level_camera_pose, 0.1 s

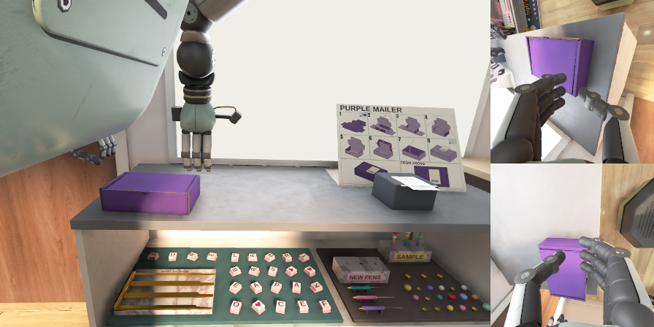R -103 175 612, -1 98 19, 1 19 -98, 22, tips 0 -20 145, 23 19 147, 0 19 147, -23 19 147. L -378 186 674, 62 79 -3, -78 62 3, 19, tips 0 19 145, 23 -18 147, 0 -18 146, -23 -18 147. Base. Camera 1029, 1 28 96, 100 -4 0
R474544403499598519501519402022t500500500i500500500m500500500r500500500 L406547419562579497422562503019t500500500i500500500m500500500r500500500 B500500500

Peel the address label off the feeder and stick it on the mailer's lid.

R490543405498597526505526403022t500499500 L407545421564577498423564502020m500501500
